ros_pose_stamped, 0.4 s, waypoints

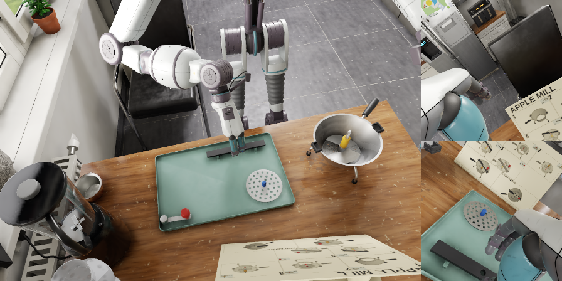R 382 -144 819, 0 0 -100, 100 8 0, 40, tips 21 27 153, 34 88 155, 9 88 155. L 770 184 1175, 0 0 -100, -100 0 0, 119, tips 22 14 152, 30 -130 154, 6 -130 154. Camera 962 -180 1645, -59 -5 -81, 8 99 -12
right_pose: {position: {x: 0.3823, y: -0.1437, z: 0.8190}, orientation: {x: -0.677, y: -0.736, z: 0.001, w: 0.000}}
right_gripper: {position: 0.0402}
right_thumb: {thumb_x: 0.0211, thumb_y: 0.0274, thumb_z: 0.1529}
right_index: {index_x: 0.0340, index_y: 0.0879, index_z: 0.1549}
right_middle: {middle_x: 0.0088, middle_y: 0.0880, middle_z: 0.1545}
left_pose: {position: {x: 0.7702, y: 0.1835, z: 1.1752}, orientation: {x: -0.707, y: 0.708, z: 0.000, w: 0.000}}
left_gripper: {position: 0.1190}
left_thumb: {thumb_x: 0.0215, thumb_y: 0.0136, thumb_z: 0.1519}
left_index: {index_x: 0.0299, index_y: -0.1296, index_z: 0.1536}
left_middle: {middle_x: 0.0058, middle_y: -0.1301, middle_z: 0.1545}

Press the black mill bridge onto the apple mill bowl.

right_pose: {position: {x: 0.3837, y: -0.1424, z: 0.8013}, orientation: {x: -0.677, y: -0.736, z: 0.001, w: 0.000}}
right_gripper: {position: 0.0401}
right_thumb: {thumb_x: 0.0209, thumb_y: 0.0275, thumb_z: 0.1529}
right_index: {index_x: 0.0340, index_y: 0.0880, index_z: 0.1549}
left_pose: {position: {x: 0.7704, y: 0.1834, z: 1.1750}, orientation: {x: -0.707, y: 0.708, z: 0.000, w: 0.000}}
